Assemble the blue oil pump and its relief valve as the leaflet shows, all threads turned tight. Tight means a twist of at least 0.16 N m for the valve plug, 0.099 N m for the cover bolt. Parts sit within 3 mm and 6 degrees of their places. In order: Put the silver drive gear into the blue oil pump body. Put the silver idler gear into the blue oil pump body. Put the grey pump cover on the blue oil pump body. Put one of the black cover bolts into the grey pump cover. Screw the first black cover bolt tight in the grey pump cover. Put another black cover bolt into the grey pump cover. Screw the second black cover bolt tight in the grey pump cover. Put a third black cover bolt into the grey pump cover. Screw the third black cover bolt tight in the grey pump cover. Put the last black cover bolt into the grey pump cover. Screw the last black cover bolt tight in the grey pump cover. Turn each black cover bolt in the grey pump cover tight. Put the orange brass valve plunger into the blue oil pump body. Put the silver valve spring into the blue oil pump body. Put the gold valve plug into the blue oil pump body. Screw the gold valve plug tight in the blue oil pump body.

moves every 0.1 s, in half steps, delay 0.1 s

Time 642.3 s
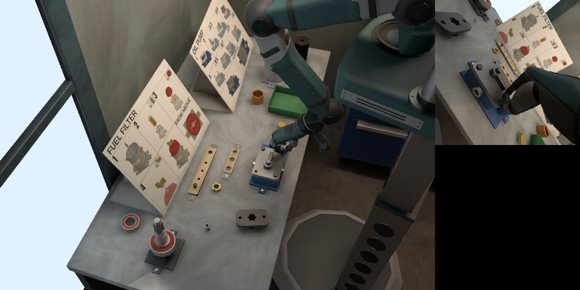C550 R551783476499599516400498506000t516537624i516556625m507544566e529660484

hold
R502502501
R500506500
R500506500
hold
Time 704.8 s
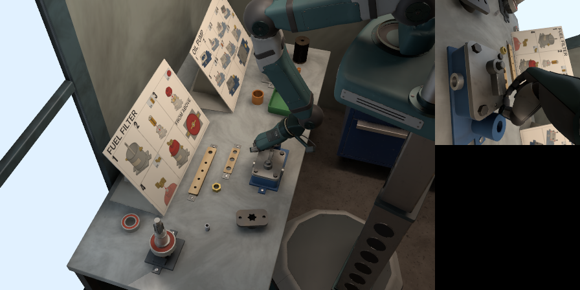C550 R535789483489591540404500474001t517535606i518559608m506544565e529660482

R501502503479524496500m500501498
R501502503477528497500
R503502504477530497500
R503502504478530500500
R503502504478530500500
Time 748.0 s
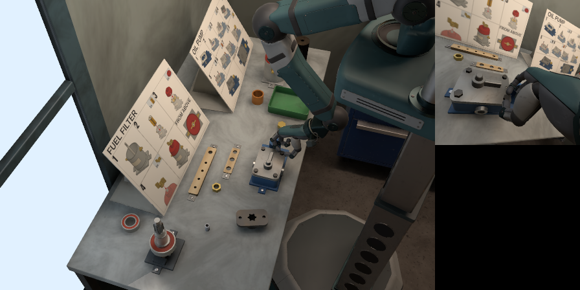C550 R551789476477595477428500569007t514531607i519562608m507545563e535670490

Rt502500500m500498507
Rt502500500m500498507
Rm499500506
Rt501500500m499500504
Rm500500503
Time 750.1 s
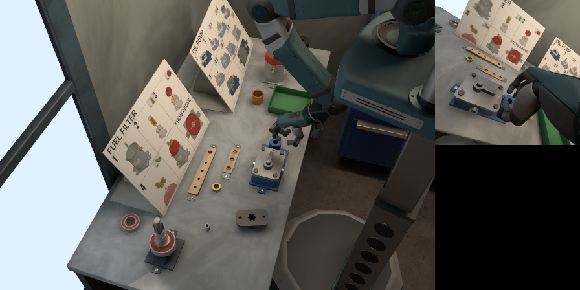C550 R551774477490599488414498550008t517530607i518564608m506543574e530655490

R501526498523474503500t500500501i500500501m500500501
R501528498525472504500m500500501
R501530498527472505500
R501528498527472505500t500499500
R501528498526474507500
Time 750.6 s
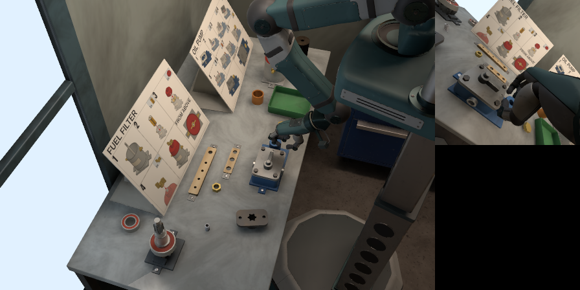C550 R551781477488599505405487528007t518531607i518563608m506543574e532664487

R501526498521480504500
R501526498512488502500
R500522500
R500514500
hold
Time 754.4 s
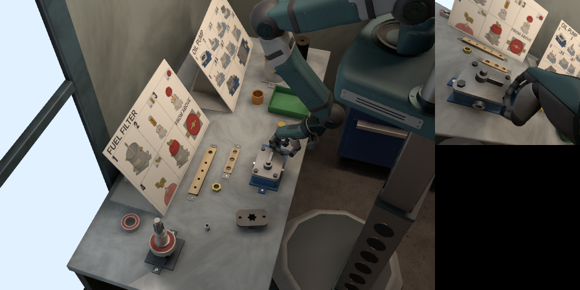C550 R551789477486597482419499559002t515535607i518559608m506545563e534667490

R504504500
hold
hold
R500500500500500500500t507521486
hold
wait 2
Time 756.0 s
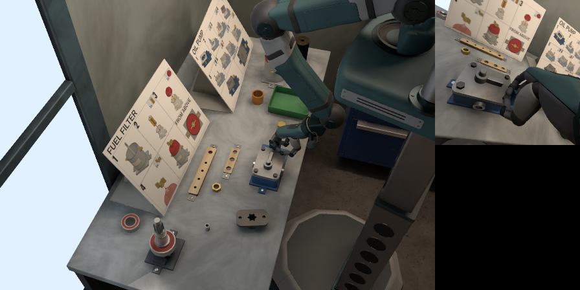C550 R551789477486597482420500559003t515534607i518559609m506545563e534667490

Rt500496500
Rt501499499i500502499m500499504
Rt502500499m500499507
Rm500498507
Rt502500500m500500506
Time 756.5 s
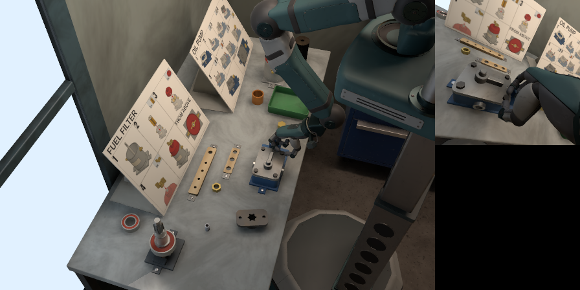C550 R551789477486597482420500560008t516531607i518563608m506544569e534667490

R500500500m500500504
hold
R500496500
R503480499498502499500m500500501
R503464499500500500500
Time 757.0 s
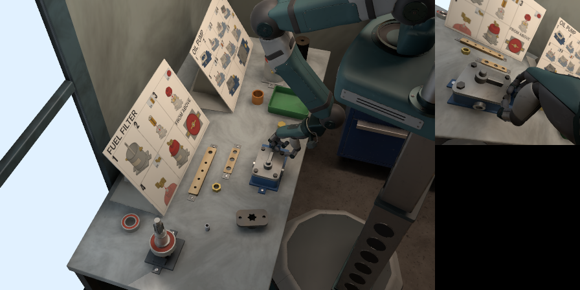C550 R551788477486597482420500560008t517530607i518564608m506543573e533666490

R499462493505488498500
R494470486513476497500
R492482480515468497500
R491492478517466498500
R492498476517466498500
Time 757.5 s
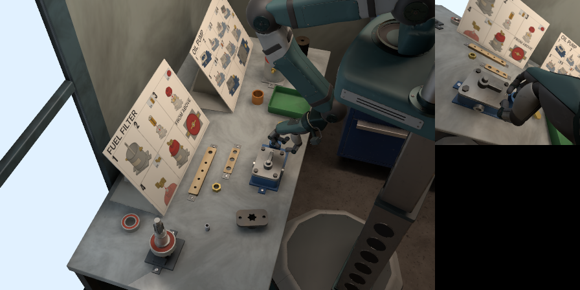C550 R550781474491599488411497545008t517530607i518564608m506543574e530660485

R491500478517466498500
R491500478517466498500
R491500478516466499500
R492500476516466499500
R492500476516466499500
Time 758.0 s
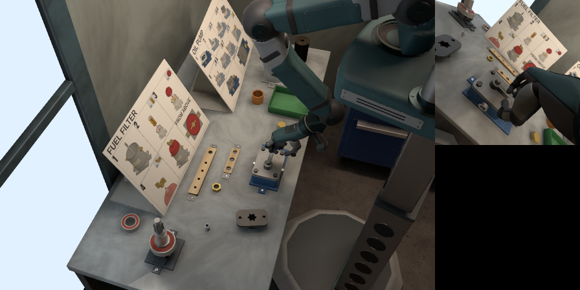C550 R549781469494600500402494519008t517530607i518564608m506543574e528659477

R492500476516466499500
R493500478518468500500
R493502478518466500500
R494502477517466502500
R492502476517466502500
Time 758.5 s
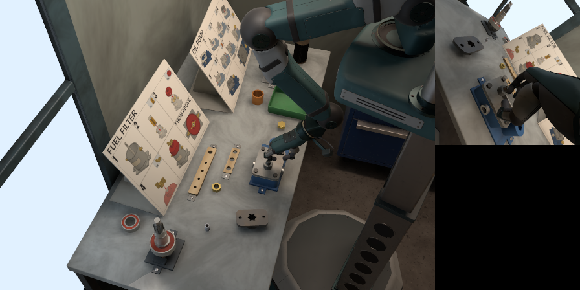C550 R547781464492599514401494488008t517530607i518564608m506543574e526659467

R494500477517468502500
R494500477517468502500
R496502478517468502500
R494504477519466503500
R496508478519468503500
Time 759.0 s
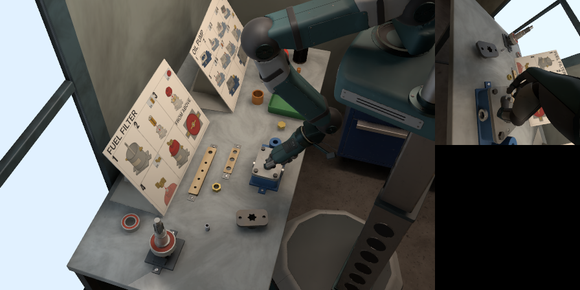C550 R544781459483595527410497456008t517530607i518564608m506543574e526659456

R497518480514472503500
R497526485510480503500
R497530492506488501500
R499528497502496501500
R500516500
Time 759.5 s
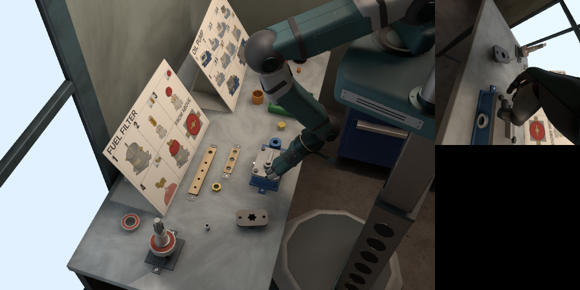C550 R543787455476591533420500440008t517530607i518564608m506543574e529664451

hold
hold
R498502499
R497504501
hold
hold
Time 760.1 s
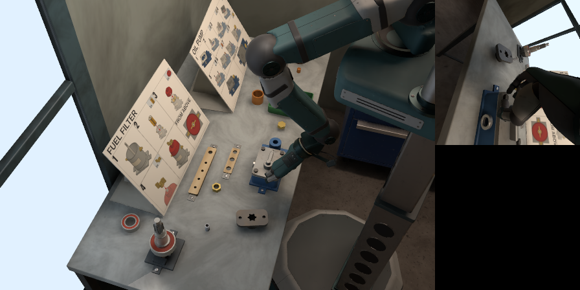C550 R543789455475591533420500440008t517530607i518564608m506543574e529665451

hold
Rt500505500i500495500
hold
Ri500495500
Ri500499500
Rt501501498i501496498
Rt501509494i502488493m500500497
Rt502516489i504482488
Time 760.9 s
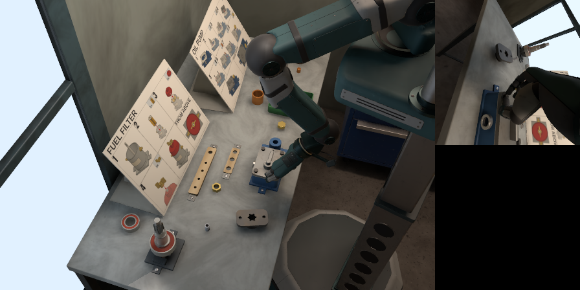C550 R543789455475591533420500440001t518535606i518559608m506543572e529665451

Rt502518489i504481487m500500497
Rt503520488i505479487m500500497
Rt502520488m500500497
Ri504479486m500500497
Rm500500497
hold
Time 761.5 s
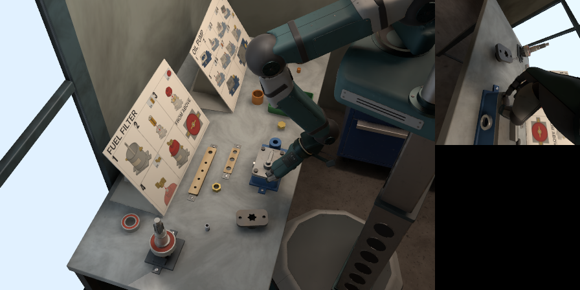C550 R543788455475591533420500440001t518535606i518558609m506543568e529664451

R502502501496504498500t502520487m500500497
R501502503490514493500
R501502503485522490500
R501502503483526489500m500501498
R501504503480528490500
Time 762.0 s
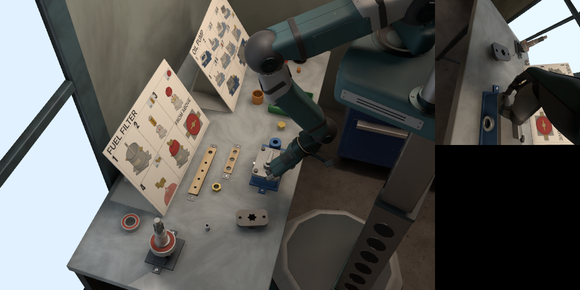C550 R543788455483594528414500449001t517535607i519558609m506544564e528663452

R501504503480530490500
R500504504480530492500
R502504505480530492500
R503504504479532493500
R503504504479532493500
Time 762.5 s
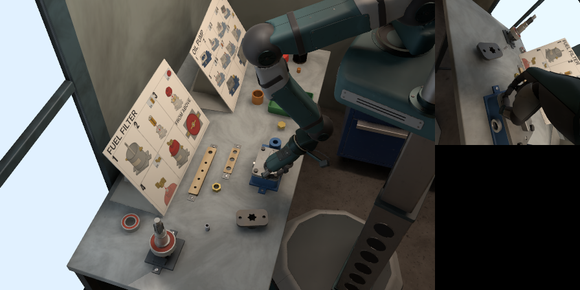C550 R543788455496599512403500475001t516535607i519558608m506545563e527660456

R503504504482530495500
R503504504486524497500
R503504504489518499500
hold
hold
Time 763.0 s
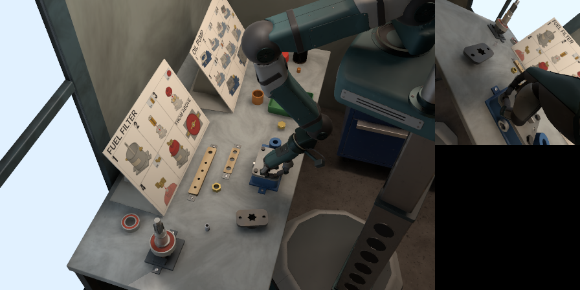C550 R543788455500600501400500492002t515535607i519558608m506545563e527660457

Rt507521486
R503504504
R500500500500500500500
hold
hold
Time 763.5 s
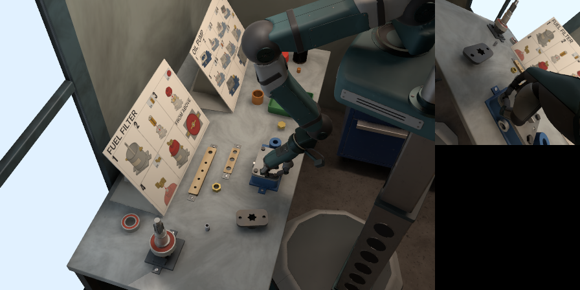C550 R543788455500600501400500492001t515535607i519558608m506545563e527660457

hold
R500500500500500500500
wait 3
Rt505516491i502485491
R500500500t502505498i501495498
Rt500499500i499501500
Rt500496501i499504500
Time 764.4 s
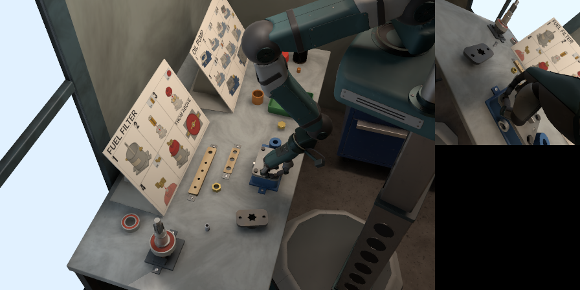C550 R543788454500600501400500492001t515535607i520558609m506545563e527660457

Rt500494501i499507500m500500501
Rt502493501m500499505
Rt502498499i499503499m500500506
Ri499500499m500500506
Rt501501499m500500506
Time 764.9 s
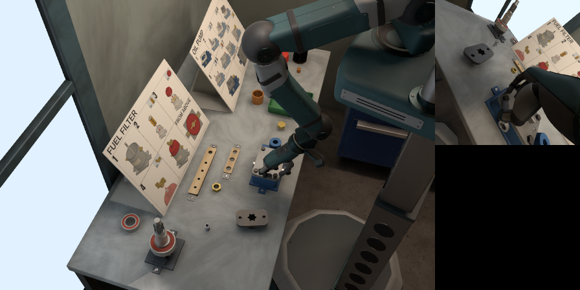C550 R543788454500600501400500492011t516528608i518565608m506544567e527660457

Rt501501499m500499505
hold
hold
R500496500
R501484503498502499500
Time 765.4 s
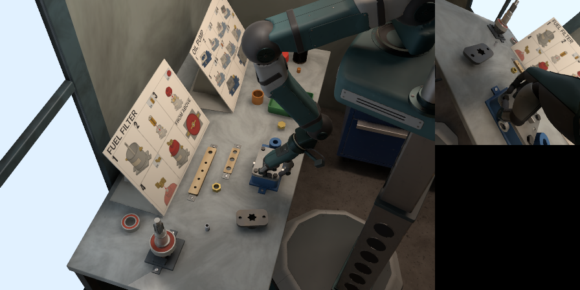C550 R543788454500600501400500492009t517530606i518564608m506543574e527660457

R503468504
R503450504500502500500
R502440501
R502446501
R500462500
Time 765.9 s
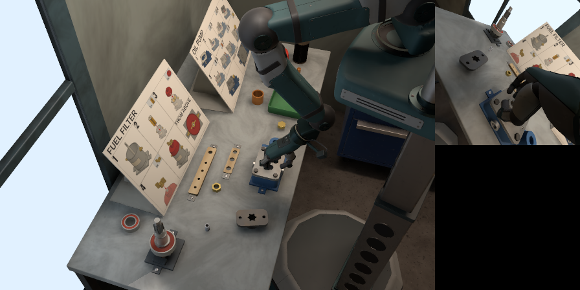C550 R544777455500600500400500493009t517530606i518564608m506543574e525652458

R500482500
R500494500
hold
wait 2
Rt501497505i499505507
Rt500485515i497518516
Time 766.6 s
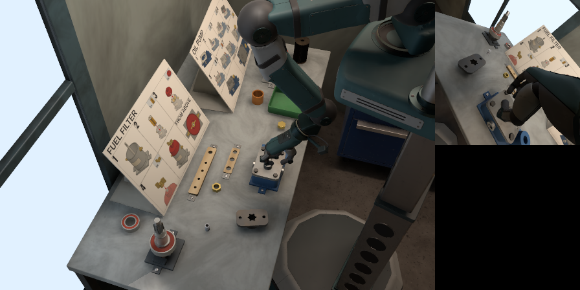C550 R544774455500600500400500493010t518529607i517566610m506543574e524647458

Rt500472517i498532515
Rt499467511i499530507
Rt499474503i501518501
Rt498487499i501510499
Rt498494498
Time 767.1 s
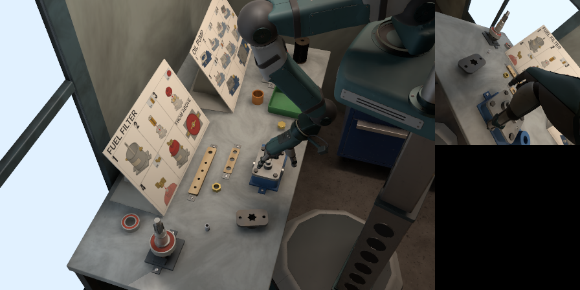C550 R544774455500600500400500493066t517491624i515603625m506543574e524647458

hold
hold
Rt500499500
hold
hold
hold
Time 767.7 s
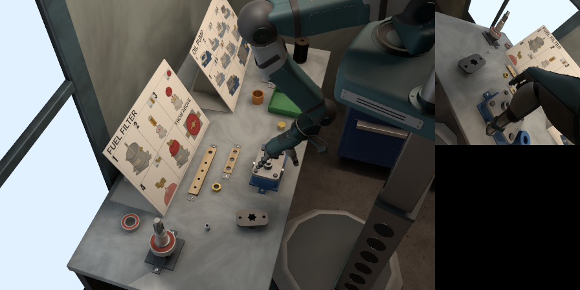C550 R544774455500600500400500493071t515487623i516604624m506543574e524647458

R507496522499510506500t500507501i500492501
R515494546500520513500t500512501i500487501
R521492563500528518500t500513501i500489500
R521490567502532519500t500513500i500494498
R522490570503534520500t499513500i499492499
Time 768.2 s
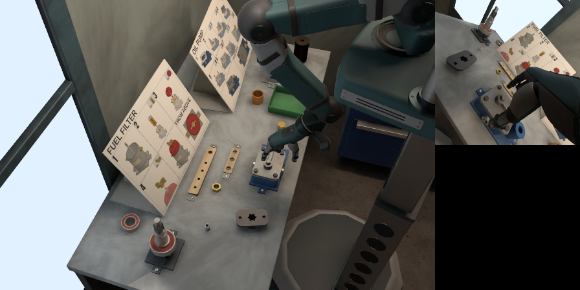C550 R546772464491600501401491508051t515501624i516590626m506543574e526654472

R522490570504534518500t500512500i500488500
R522490570504534518500t500512500i500487500
R522490570507534517500t500511500i500488500
R522490570508534515500t500509500i500489500
R523490573508534515500t500508500i500496500
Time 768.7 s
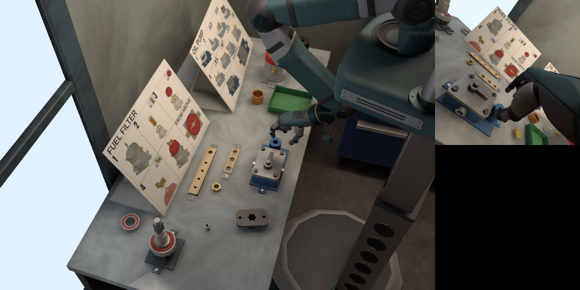C550 R550770480478597508409476534026t515517624i515575625m506543574e532661491

R522490575508536515500t500502500i500496500
R523490577509536514500t500503500
R524488580510536512500t500503499i500495499
R524488584511536510500t502516496i502485496m500500498
R526488590511536510500t500505499i500495499m500501500
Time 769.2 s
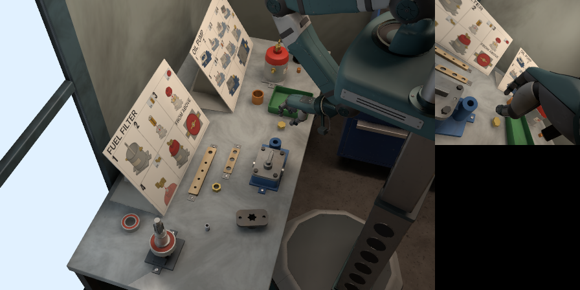C550 R556767500471593523427463558015t515525624i515567625m506543574e545665513

R527486595512536508500t501512497i501490497m500500498
R529486601508536506500t499493502i499508502m500500502
R531486606507534504500
R530484608505530503500
R530484608502528501500
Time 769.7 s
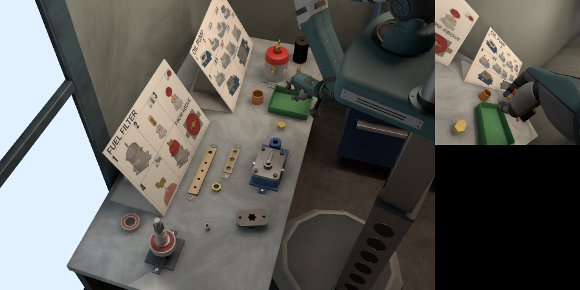C550 R563763528475588539453453575011t515528624i516565625m507543574e566657534

R530484608496526498500
R530484608491524495500
R529484610486520493500
R531484610482518491500
R530484612478518491500
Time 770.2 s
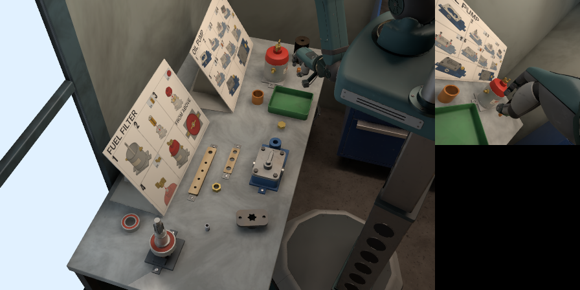C550 R570759556486592537468460586013t515527624i516567625m507543575e580638543

R530484612475516492500
R530484612474514493500
R531486610474514493500
R529504605474512493500
R526530593476510494500
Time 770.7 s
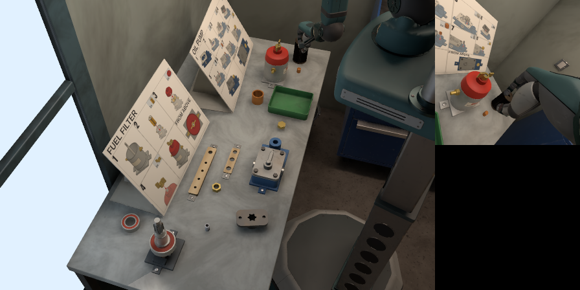C550 R577757581495598520478479595013t515526624i516567625m507543575e589623545

R518566561484506496500
R510594528
R505606507
R503600499
R502578496
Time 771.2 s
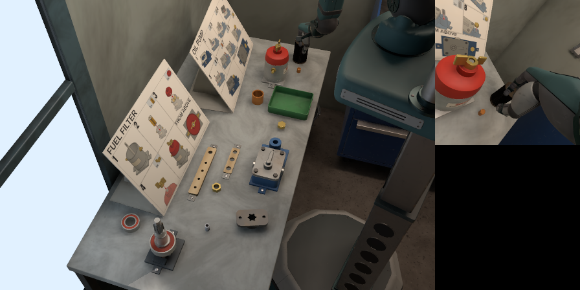C550 R580776595499600508482492598013t515527624i516567625m507543575e593642547

R500554496
R499528497
R499512497500500500500
hold
R500500500
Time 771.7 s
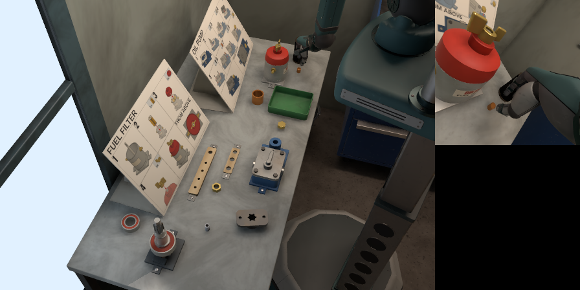C550 R580786594498600508482491598013t515526624i516567625m507543575e593650546

R500502500
R500516500
R499532497
R499542497
R499542497
R501534498
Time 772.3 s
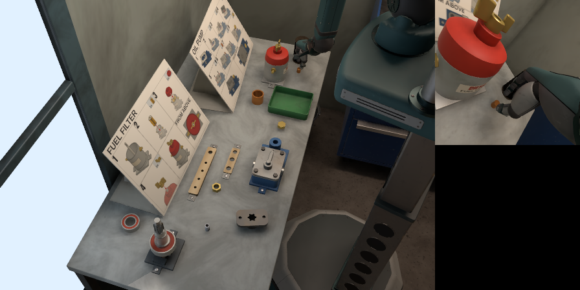C550 R580793594498600508482492598013t515527624i516567625m507543575e594658544

R500524500
R500512500
hold
R500500500
hold
Rt500506500i499497500
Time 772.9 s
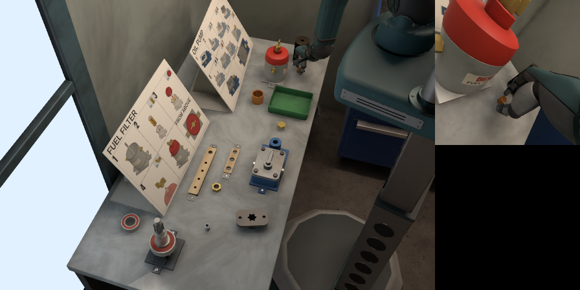C550 R580797594498600508482491598013t515526624i516567625m507543575e594661543

hold
Rt500505500i500496500
Rt500504500i500496500
Rt500504500i500496500
Rt500504500i501496500
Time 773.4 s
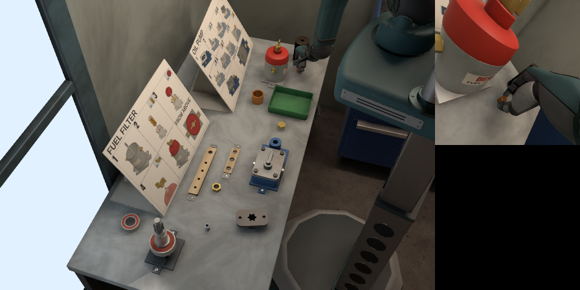C550 R580797594498600508482491598004t515533625i515562625m507543575e594661543

Rt500502499i500498499
Rt501505498i501495498m500500498
Rt501507498i501493498m500500497
Rt501507498m500500497
Rm500500497
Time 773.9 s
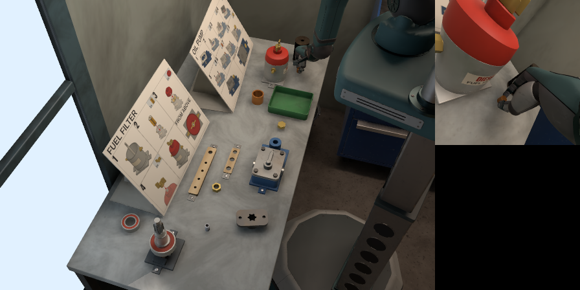C550 R580797594498600508482491598003t515534624i516561625m507543572e594661543

Rt500507498m500500497
Ri501493498m500500497
R500496500
R500478500t501507498m500500497
R500454500
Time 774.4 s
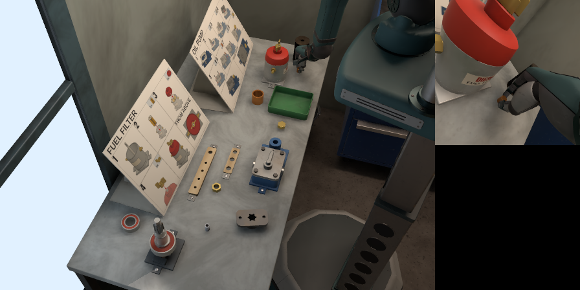C550 R580796594498600509482491598003t515534624i516561625m507544568e594660544

R500424500m500500497
R500402500
R500390500m500500497
R499386497
R495388488500498500500
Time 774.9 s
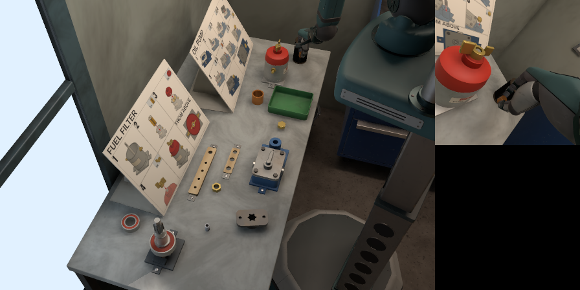C550 R581775594498600509482491598003t515534624i516561625m507544564e593641547

R490398472498496499500m500501499
R480438438498492499500
R470478410498490499500
R463510393500486500500
R462522390500484500500
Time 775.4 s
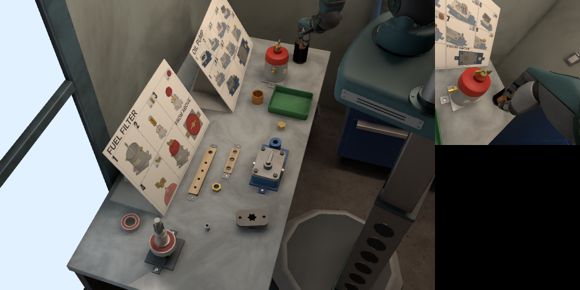C550 R575758577498600509474491596003t515534624i516561625m507545563e588620544

R462526390498484499500
R462526390497482501500
R462526390499480502500
R462526390500480500500
R462526390500476500500
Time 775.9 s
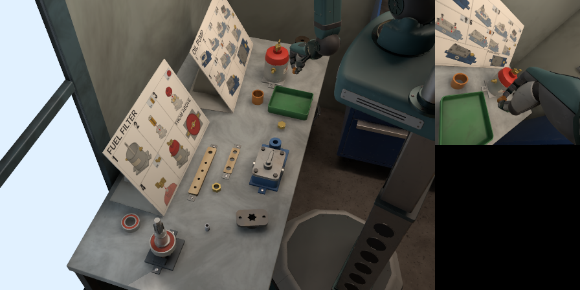C550 R566765549497600508459491591003t515534624i516561625m507545563e574629541

R462526390500474500500
R462526390499472502500
R462526390499470502500
R462524390498468499500
R462524390498464499500
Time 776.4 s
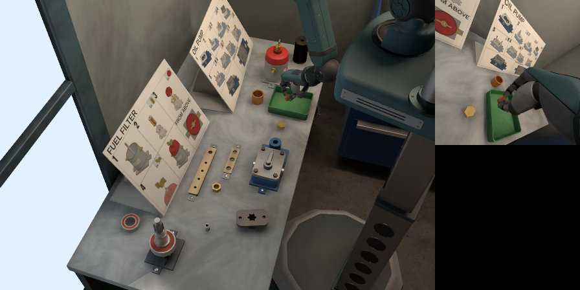C550 R558771521495600507437492577003t515534624i516561625m507545563e556643530

R462524390499462502500
R463524393499460502500
R465524398499460502500
R469522407500462500500
R476520429499470502500
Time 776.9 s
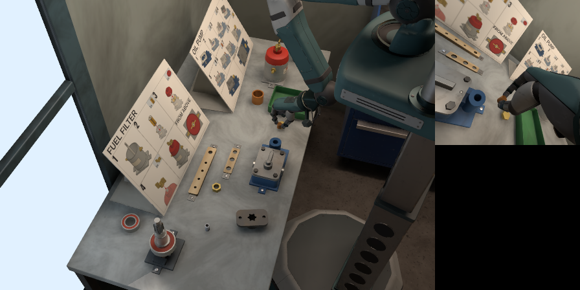C550 R549777496493600505415491552003t515534624i516561625m507545563e538654507

R483518451497480501500
R490512472497490501500
hold
R499500497500498500500
hold
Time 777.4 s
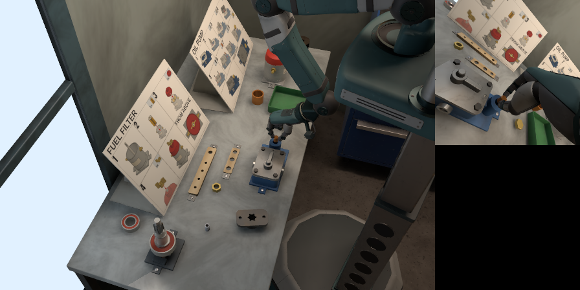C550 R547780489492600504410491543003t515534624i516561625m507545563e534656499

hold
R500500500
R500504500
R499508502
R499510502
R499510502
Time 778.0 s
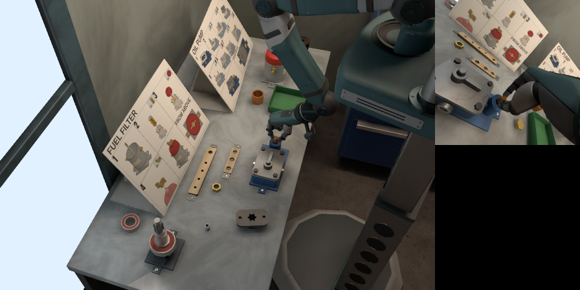C550 R547781489493600504410492543003t515534624i516561625m507545563e534657499

R500512500
R502510501
R502506501
R500502500
hold
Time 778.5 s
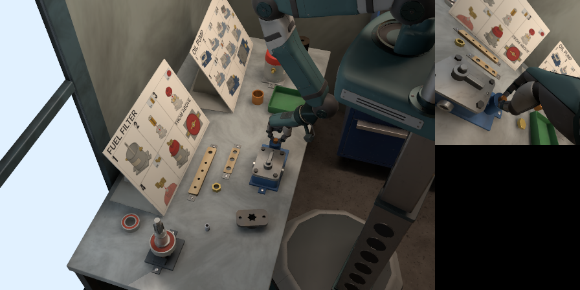C550 R547783489493600504410492543003t515534624i516561625m507545563e535659499

hold
Rt502505499i501495499
Rt500502500i500498500
Rt500499500i500501500
Rt500497500i500503500
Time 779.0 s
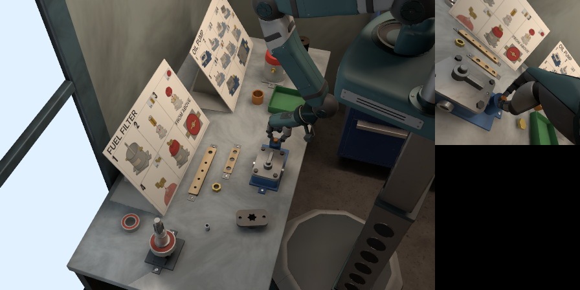C550 R547783489493600504410492543004t515534624i515562626m507545563e535659499

Rt500495500i500505500
hold
Rt500496500i500502500m500500501
Rm500499505
Rt500498500m500498507
